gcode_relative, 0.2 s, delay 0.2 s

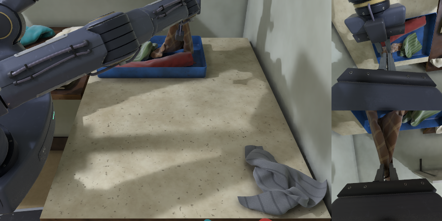R 575 398 218, 11 93 -36, -99 11 0, 14. L 570 394 263, -1 0 -100, -92 38 1, 2. Base. Camera 398 -712 611, 9 80 -59, 99 -11 0

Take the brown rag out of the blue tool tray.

T1 G91 G1 X-0.2 Y-0.4 Z0.4 A-0.1 B0.1 C-0.2 S5.9
T2 G91 G1 X0.0 Y0.0 Z0.0 A0.0 B0.0 C0.0 S3.4
